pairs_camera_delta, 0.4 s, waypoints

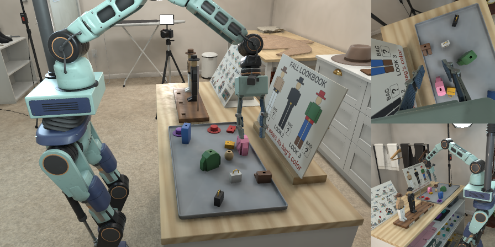R 219 28 941, 4 99 9, -100 5 -7, 58. Base. Camera 586, -2 -89 -45

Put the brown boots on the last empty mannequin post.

position x=+28 y=+89 z=-51 rotation rx=-3.2 ry=+0.5 rz=-0.4 | base forward=+0 left=+0 turn_left=+0.0
